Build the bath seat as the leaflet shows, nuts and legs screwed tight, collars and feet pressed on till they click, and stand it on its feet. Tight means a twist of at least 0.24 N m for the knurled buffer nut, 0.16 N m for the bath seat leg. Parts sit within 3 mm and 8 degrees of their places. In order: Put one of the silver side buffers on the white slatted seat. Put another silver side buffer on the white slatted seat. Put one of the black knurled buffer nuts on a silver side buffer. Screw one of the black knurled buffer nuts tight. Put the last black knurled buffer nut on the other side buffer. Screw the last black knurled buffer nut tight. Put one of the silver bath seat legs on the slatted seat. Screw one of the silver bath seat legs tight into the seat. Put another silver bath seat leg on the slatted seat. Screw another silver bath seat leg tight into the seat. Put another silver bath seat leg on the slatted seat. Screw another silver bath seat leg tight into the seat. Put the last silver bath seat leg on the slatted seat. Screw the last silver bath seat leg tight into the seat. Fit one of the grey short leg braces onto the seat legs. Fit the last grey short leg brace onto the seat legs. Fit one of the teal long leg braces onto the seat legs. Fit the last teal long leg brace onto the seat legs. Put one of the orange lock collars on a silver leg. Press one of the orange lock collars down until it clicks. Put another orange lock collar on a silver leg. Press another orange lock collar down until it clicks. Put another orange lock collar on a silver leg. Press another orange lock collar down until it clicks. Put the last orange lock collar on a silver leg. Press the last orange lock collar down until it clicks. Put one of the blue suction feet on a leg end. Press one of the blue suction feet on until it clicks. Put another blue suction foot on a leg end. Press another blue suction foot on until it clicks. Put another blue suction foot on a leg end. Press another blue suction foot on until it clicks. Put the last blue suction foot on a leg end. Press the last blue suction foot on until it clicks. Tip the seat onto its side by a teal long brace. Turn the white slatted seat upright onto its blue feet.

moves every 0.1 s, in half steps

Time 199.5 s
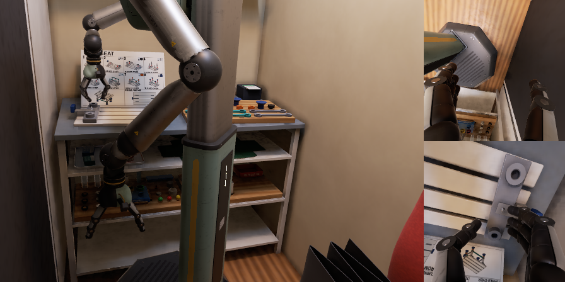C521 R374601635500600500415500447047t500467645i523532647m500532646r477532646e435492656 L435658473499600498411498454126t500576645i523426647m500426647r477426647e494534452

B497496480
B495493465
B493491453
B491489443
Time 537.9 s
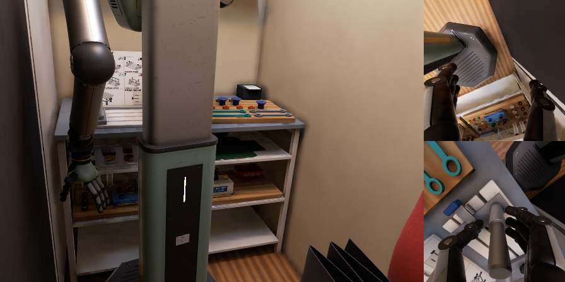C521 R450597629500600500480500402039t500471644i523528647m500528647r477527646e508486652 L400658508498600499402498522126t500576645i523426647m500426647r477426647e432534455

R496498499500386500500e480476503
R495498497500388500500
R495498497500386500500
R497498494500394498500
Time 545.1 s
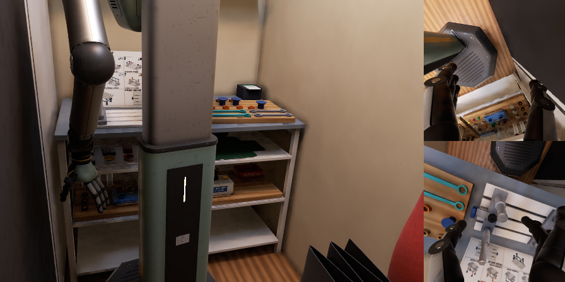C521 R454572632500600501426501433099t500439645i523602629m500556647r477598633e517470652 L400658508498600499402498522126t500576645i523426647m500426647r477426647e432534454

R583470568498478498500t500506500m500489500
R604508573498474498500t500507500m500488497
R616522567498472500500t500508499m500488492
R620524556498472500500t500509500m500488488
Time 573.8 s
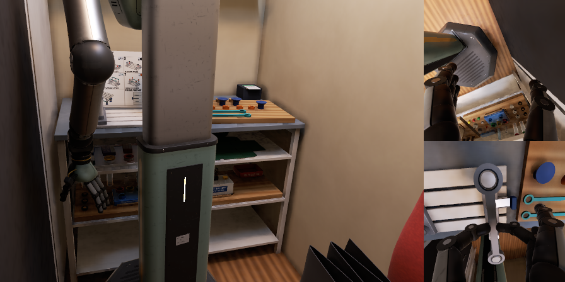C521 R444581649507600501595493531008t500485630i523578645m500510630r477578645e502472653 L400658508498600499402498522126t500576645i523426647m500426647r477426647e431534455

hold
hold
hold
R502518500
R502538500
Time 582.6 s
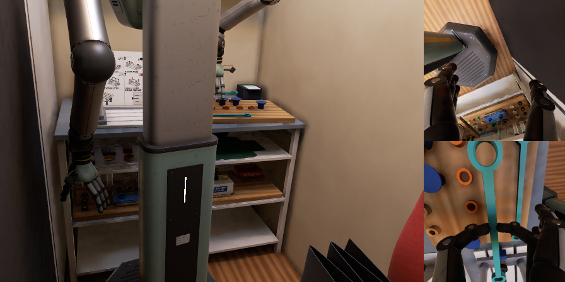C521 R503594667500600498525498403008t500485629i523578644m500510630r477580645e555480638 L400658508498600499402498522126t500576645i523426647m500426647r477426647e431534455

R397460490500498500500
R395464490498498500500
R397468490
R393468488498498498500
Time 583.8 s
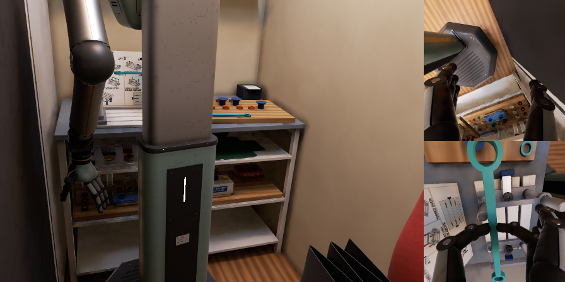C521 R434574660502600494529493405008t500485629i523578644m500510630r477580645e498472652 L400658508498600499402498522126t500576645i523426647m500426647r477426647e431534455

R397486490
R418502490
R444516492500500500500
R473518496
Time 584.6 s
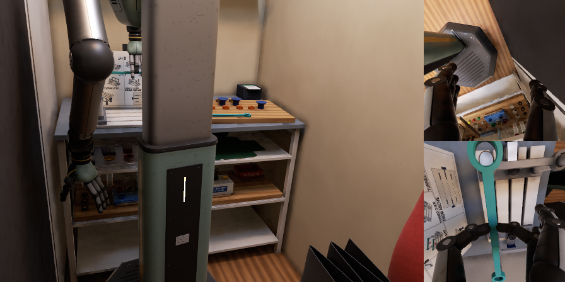C521 R414576658502600493530492405008t500485629i523578644m500510630r477580645e478474648 L400658508498600499402498522126t500576645i523426647m500426647r477426647e431533456

hold
R499504496500498500500
R499510496498498502500
hold
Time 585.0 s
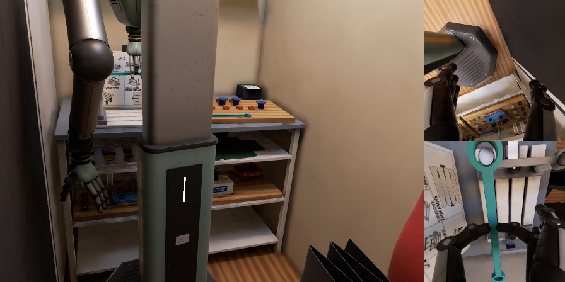C521 R414577658502600492531492405008t500485629i523578644m500510630r477580645e477474648 L400658508498600499402498522126t500576645i523426647m500426647r477426647e431533456

R502502498
hold
R502498498
hold
hold
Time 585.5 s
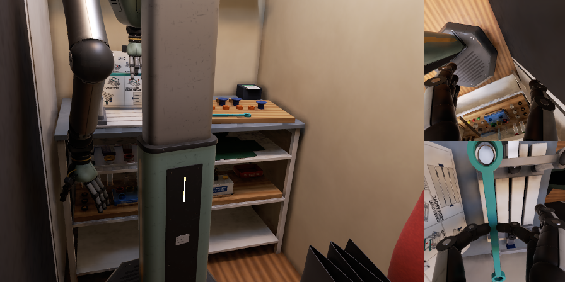C521 R414578658501600492531492405008t500485629i523578644m500510630r477580645e478475648 L400658508498600499402498522126t500576645i523426647m500426647r477426647e431533456

hold
R504500499
R504502499
R504506497
R502510498
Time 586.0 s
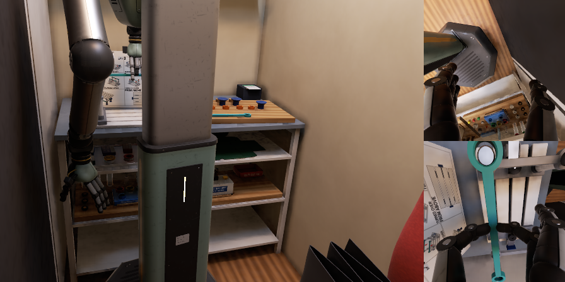C521 R414579658502600492531492405008t500485629i523578644m500510630r477580645e478475648 L400658508498600499402498522126t500576645i523426647m500426647r477426647e431533456

R502510498
R502508498
R502510498
hold
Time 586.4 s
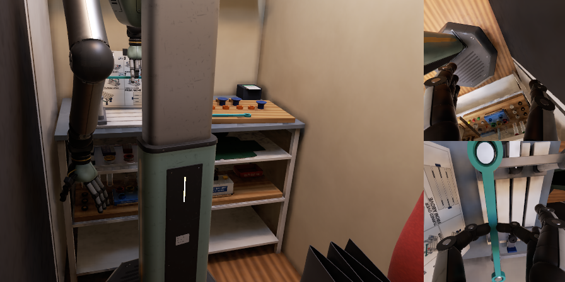C521 R414582658502600492531492405008t500485629i523578644m500510630r477580645e477477647 L400658508498600499402498522126t500576645i523426647m500426647r477426647e431533456

R500502498
hold
hold
hold
R502514500
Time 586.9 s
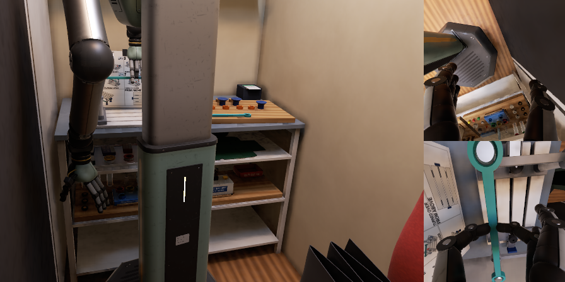C521 R414582658501600492531492405008t500485629i523578644m500510630r477580645e477477647 L400658508498600499402498522126t500576645i523426647m500426647r477426647e431533456

R502530500
R502538498
R502536498
R502528498
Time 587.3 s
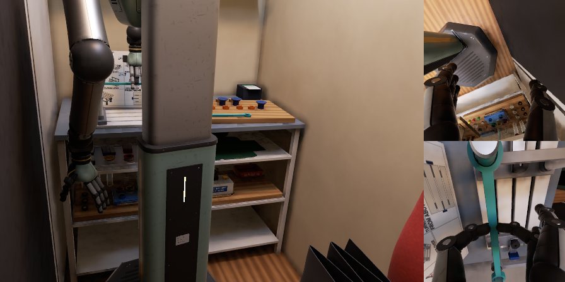C521 R414590658502600492531492405008t500485629i523578644m500510630r477580645e475482646 L400658508498600499402498522126t500576645i523426647m500426647r477426647e431533456

R502518500
hold
R502502498
hold
hold
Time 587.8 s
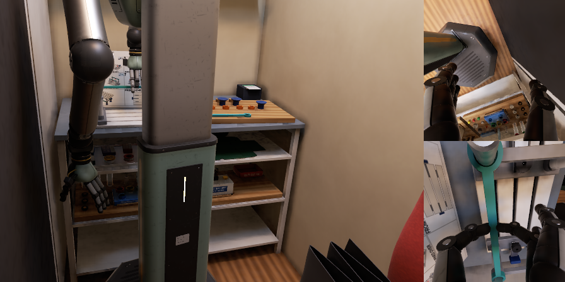C521 R414593658501600492531492405008t500485629i523578644m500510630r477579645e475484645 L400658508498600499402498522126t500576645i523426647m500426647r477426647e431533456

Rt500513492m500482489r500499500
Rt500505498m500493497
Rt500499500m500499500r500501500
Rm500501500r500501500
Rt500499500
Rt500499499m500501499
Rt500497499i500503499m500503499r500502499
Rt500493499i500510495m500508499r500509495
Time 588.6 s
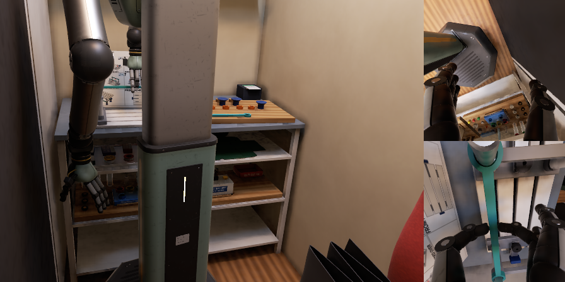C521 R414592658501600492531492405014t500482629i523579644m500514630r477581644e475484645 L400658508498600499402498522126t500576645i523426647m500426647r477426647e431533456

Rt500493500i500513493m500509500r500513492
Rt500496500i500514492m500506500r500513492
Rt500500501i500512492r500512492
Rt500501500i500510493r500511492
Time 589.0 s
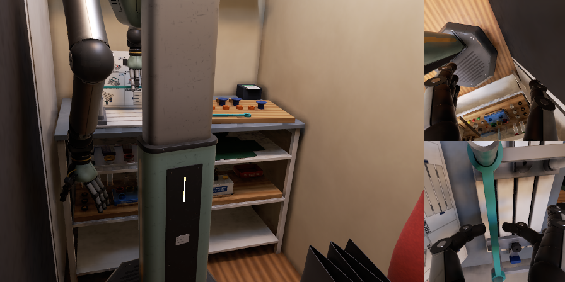C521 R414592658501600492531492405026t500477629i523595635m500520630r477596635e475484645 L400658508498600499402498522126t500576645i523426647m500426647r477426647e431533456

Ri500509493
Rt500501500r500505496
hold
R502496500r500502498
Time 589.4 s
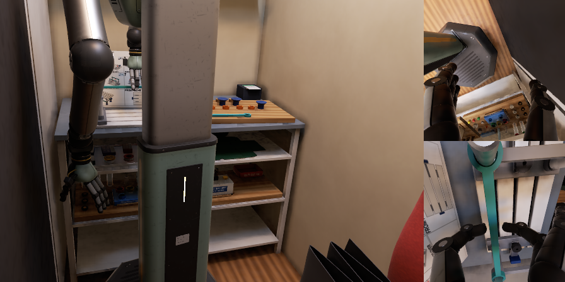C521 R414592658501600492531492405025t500478629i523602630m500520630r477601630e475484645 L400658508498600499402498522126t500576645i523426647m500426647r477426647e431533456

R502492500502500500500i500501499
R502474498508500501500
R505452495514500502500
R525430494510500502500r500503497
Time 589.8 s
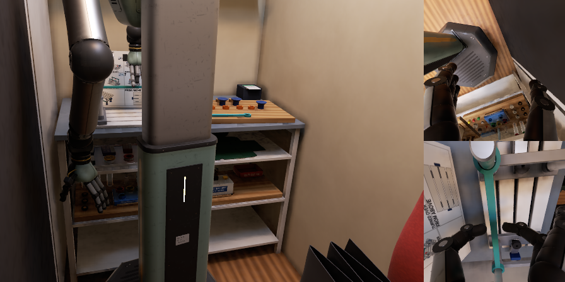C521 R415585658500600499531499405025t500478629i523602629m500521630r477600631e478480647 L400658508498600499402498522126t500576645i523426647m500426647r477426647e431533456

R552420496
R588444496
R616476494498502498500e606476520
R632500492496504499500e615486513
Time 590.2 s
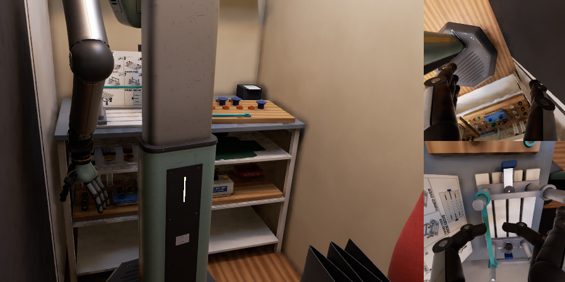C521 R435575657500600499530499405025t500478629i523602629m500521630r477601631e498472652 L400658508498600499402498522126t500576645i523426647m500426647r477426647e431533456

R632512492494504499500
R630520492
R628524492495502497500
R630524490
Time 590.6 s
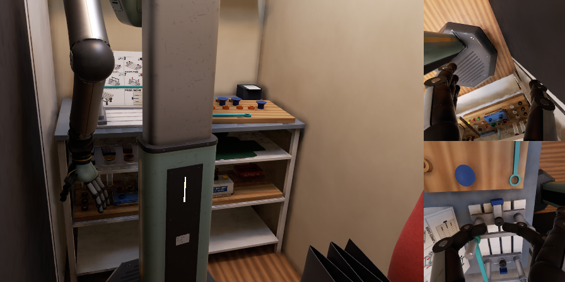C521 R464580656501600496528496404025t500478629i523602629m500521630r477601631e524472651 L400658509498600499402498522126t500576645i523426647m500426647r477426647e431533456

R628522490496502499500
R628522490496502499500
R628524492496502499500e597500457
R628524492
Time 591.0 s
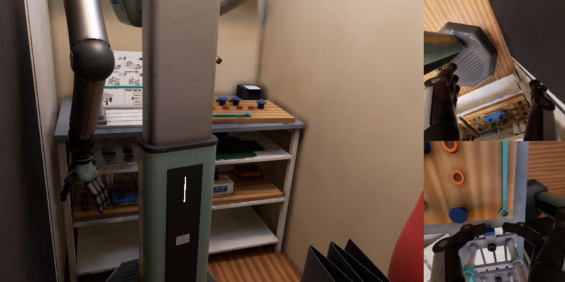C521 R493586655502600493527493404025t500478629i523602629m500521630r477601631e547473643 L400658509498600499402498522126t500576645i523426647m500426647r477426647e431533456

R622524491498502498500
R624534491496504499500
R620542492
R602554492498502498500
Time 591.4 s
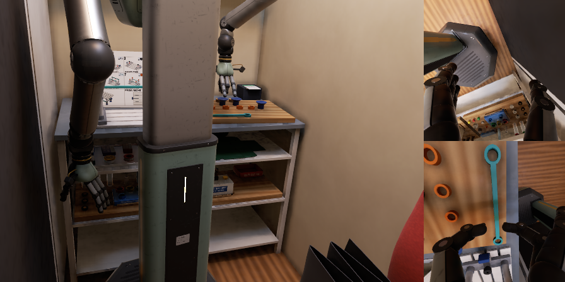C521 R519594654502600491525491404025t500478629i523602629m500521630r477601631e565475631 L400658509498600499402498522126t500576645i523426647m500426647r477426647e431533456

R578562494
R548558497
R518542499
R506524497
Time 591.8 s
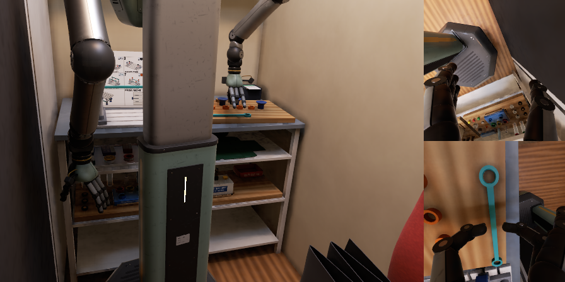C521 R528606654502599490525490404025t500478629i523602629m500521630r477601631e566478630 L400658509498600499402498522126t500576645i523426647m500426647r477426647e431533456

hold
hold
hold
hold
hold
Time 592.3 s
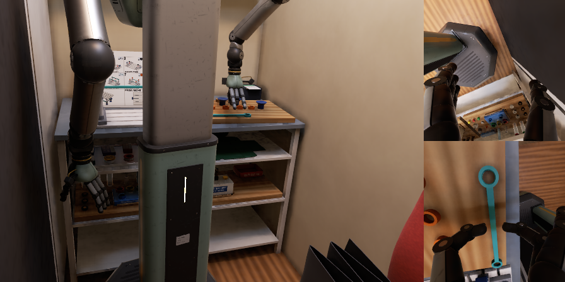C521 R529606654502599490525490404025t500478629i523602629m500521630r477601631e566479630 L400658508498600499402498522126t500576645i523426647m500426647r477426647e431533456

R496498499
hold
hold
hold
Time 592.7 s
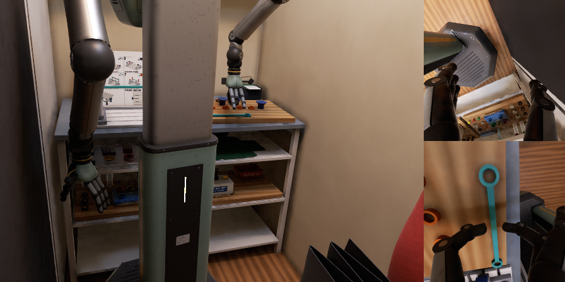C521 R528606654502599490525490404025t500478629i523602629m500521630r477601631e565479630 L400658509498600499402498522126t500576645i523426647m500426647r477426647e431533456

R499516496
R499534496e487524508
R499542496498502498500e483532509
R497542496
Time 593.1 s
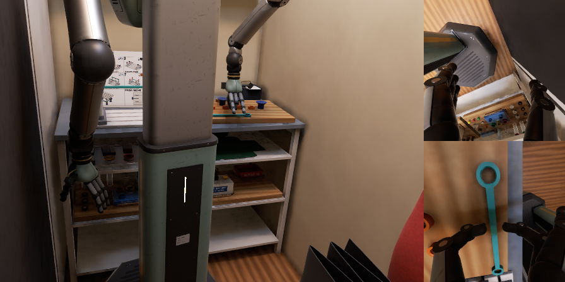C521 R528613653503599489524489404025t500478629i523602629m500521630r477601631e563483631 L400658508498600499402498522126t500576645i523426647m500426647r477426647e431533456

R498534498
R500524498
R499510496
hold
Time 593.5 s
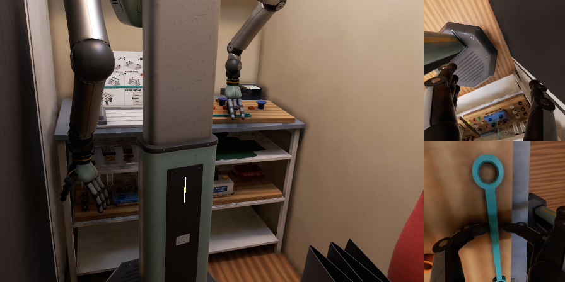C521 R528618653503599489524489403025t500478629i523602629m500521630r477601631e560486633 L400658509498600499402498522126t500576645i523426647m500426647r477426647e431533456

R500498498
hold
Rt500501500m500499500r500502498
Rt500505500m500496500
hold
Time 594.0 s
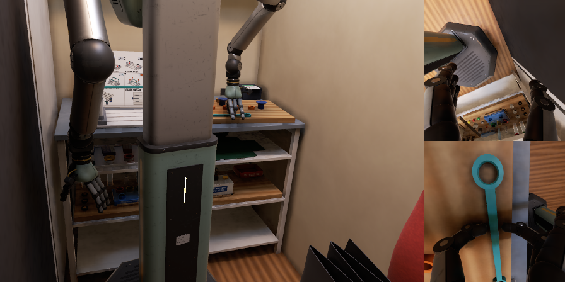C521 R528618653503599489524489403021t500480629i523602629m500519630r477600631e560486633 L400658509498600499402498522126t500576645i523426647m500426647r477426647e431533456

Rm500496500
Rt500503500m500496500
Rt500503500m500496500
Rt500503500m500496501
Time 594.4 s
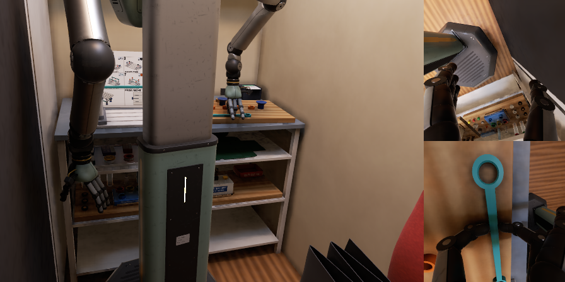C521 R528618653503599489524489403013t500484629i523602629m500514630r477600632e560486633 L400658509498600499402498522126t500576645i523426647m500426647r477426647e431533456

Rt500503500m500496501
Rt500499500m500495500
Rt500504497i500498502m500491495r500501499
Rt500511493i500495504m500483488r500498501
Rt500516489i500494505m500477482r500495504
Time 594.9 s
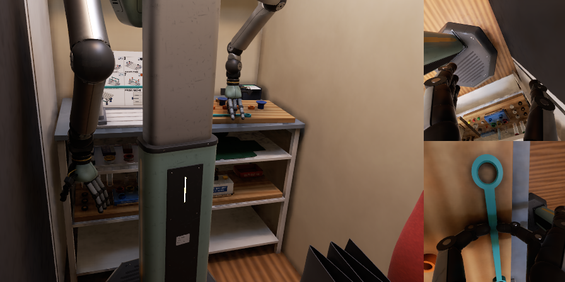C521 R528618653503599489524489403008t500485629i523600631m500511630r477597634e560486633 L400658508498600499402498522126t500576645i523426647m500426647r477426647e431533456

R500496498i500494505m500479484r500494505
R500484498t500517489i500494505m500477483r500495503
R500474498i500494505r500497502
R500470498i500493505r500498502
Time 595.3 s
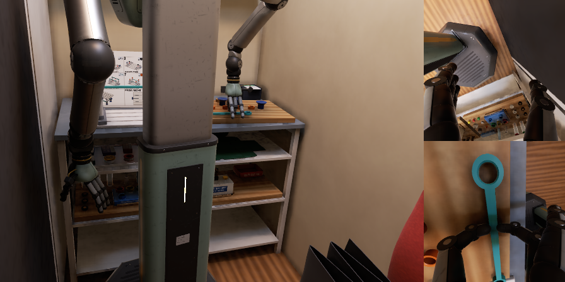C521 R528615653503599489524489403008t500485629i523593637m500511630r477590639e562485632 L400658509498600499402498522126t500576645i523426647m500426647r477426647e431533456

R498472498i500493504m500476483r500494503
R498482498i500494504r500496503
Ri500494504r500499501
Ri500493504
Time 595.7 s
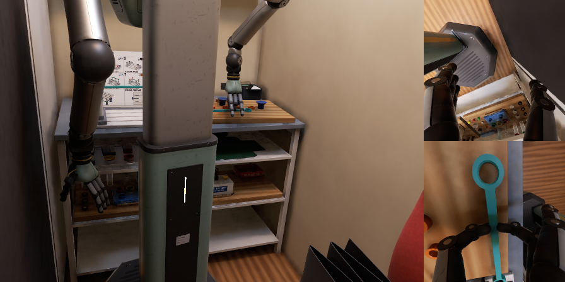C521 R528612653503599489524489403008t500485629i523586642m500511630r477586642e563483631 L400658509498600499402498522126t500576645i523426647m500426647r477426647e431533456

R500498498i500496502
R500494498
R497474496504500501500i500499500
R491450495509500503500
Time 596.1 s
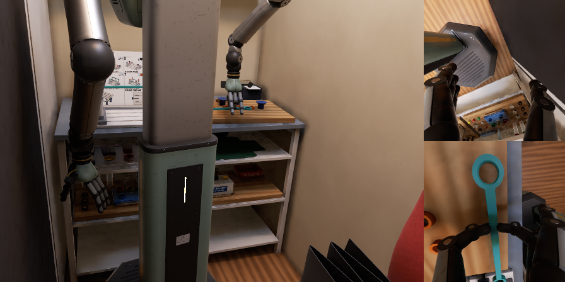C521 R528609653502600491524491403008t500485629i523582643m500511630r477587641e565482630 L400658509498600499402498522126t500576645i523426647m500426647r477426647e431533456

R477424495510498502500i500497501
R453406497511498504500i500497501r500501499
R422412496509498503500
R396426496506498501500
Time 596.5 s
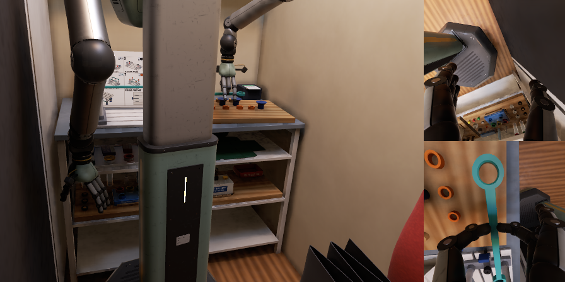C521 R515590653500600499525499403008t500485629i523579645m500511630r477585642e570477626 L400658508498600499402498522126t500576645i523426647m500426647r477426647e431533456

R378446495504498501500e442492556
R373462493e421496567
R373468487500498500500
R370470473498496500500
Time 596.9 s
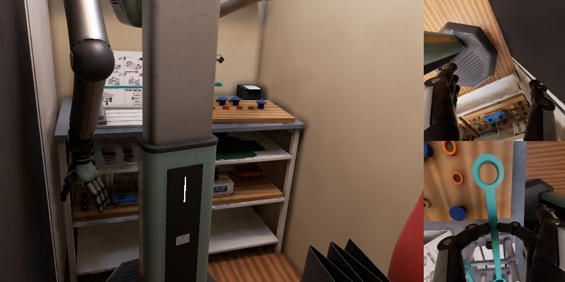C521 R487582650500600500527500404008t500485629i523578645m500511630r477584643e554476639 L400658509498600499402498522126t500576645i523426647m500426647r477426647e431533456

R377470462
R380470454496498501500e392496549
R380470446496496499500e383490544
R381468439496496499500e374482536
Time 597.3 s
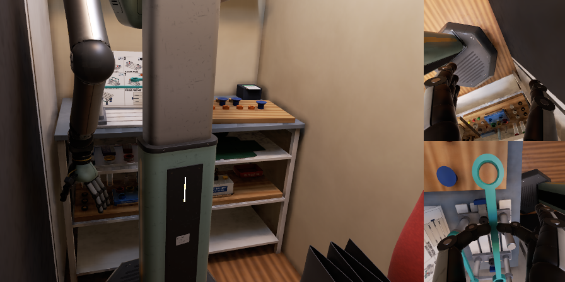C521 R461576639501600497529497404008t500485629i523578645m500511630r477584643e531476650 L400658508498600499402498522126t500576645i523426647m500426647r477426647e431533456

R384470433496498501500e374474525
R391478434496498501500e371468516
R399486437496498499500e377478503
R411496445496498501500
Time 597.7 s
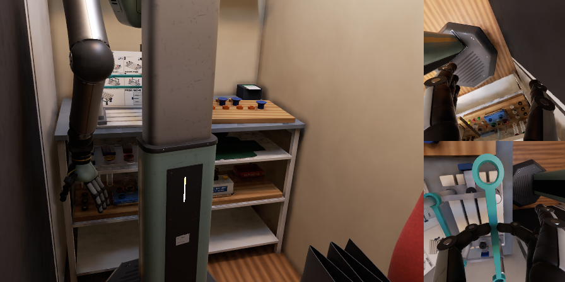C521 R438572625502600495530494405008t500485629i523578645m500511630r477584643e502470653 L400658508498600499402498522126t500576645i523426647m500426647r477426647e431533456

R439514459496498501500
R466522475
R488516490
hold
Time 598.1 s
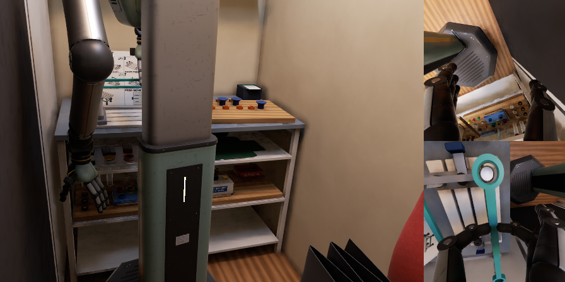C521 R431576621502600493531493405008t500485629i523578645m500511630r477584643e491473651 L400658508498600499402498522126t500576645i523426647m500426647r477426647e431533456

hold
hold
hold
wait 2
R502500500
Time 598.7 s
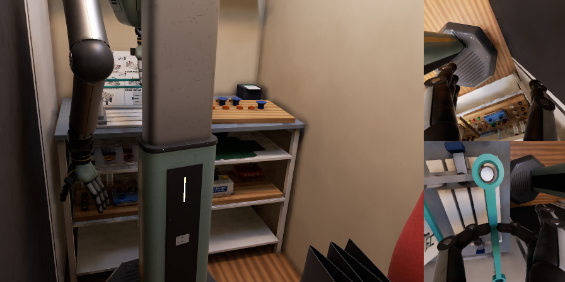C521 R431575621502600493531493405008t500485629i523578645m500511630r477584643e492474651 L400658508498600499402498522126t500576645i523426647m500426647r477426647e431533456

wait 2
R502498498
hold
R502502498
R500508500498500502500
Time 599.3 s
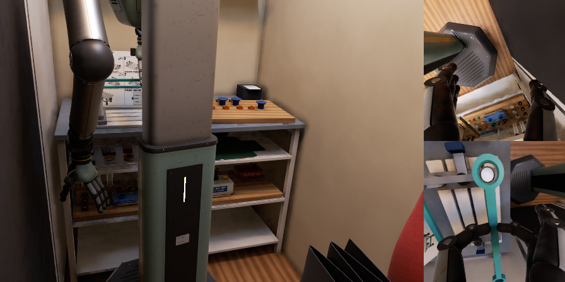C521 R431576621501600493531493405008t500485629i523578645m500511630r477584643e492474651 L400658508498600499402498522126t500576645i523426647m500426647r477426647e431533456

R500510502496500503500
hold
hold
hold
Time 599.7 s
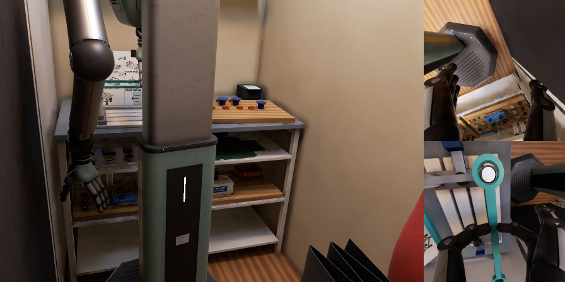C521 R431577621501600491531492405008t500485629i523578645m500511630r477584643e493475652 L400658508498600499402498522126t500576645i523426647m500426647r477426647e431533456

hold
R500502498500500502500
R502504498
R502508498
R502510498
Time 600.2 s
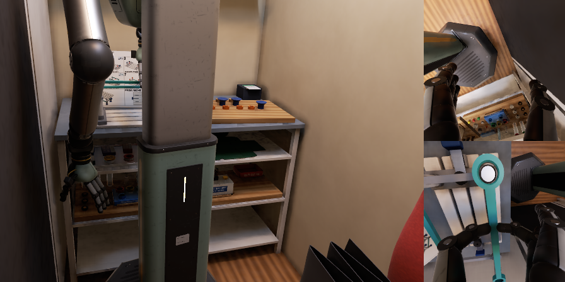C521 R431579621500600491531492405008t500485629i523578645m500511630r477584643e493476652 L400658508498600499402498522126t500576645i523426647m500426647r477426647e431533456

R502510498
R502508498
R502510498
R502508498
